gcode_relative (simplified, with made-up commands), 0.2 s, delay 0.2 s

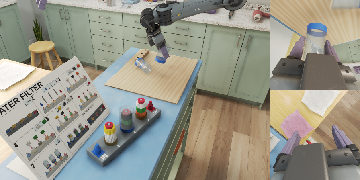R 429 -382 353, 46 -14 -88, -29 -96 0, 94. L 40 101 131, -39 19 -90, -44 -90 0, 58. Base. Camera 839 780 638, -54 -61 -58, -74 67 -1

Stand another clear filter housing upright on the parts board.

T2 G91 G1 X-6.8 Y3.5 Z-21.8 A2.4 B5.7 C4.6 S45.0
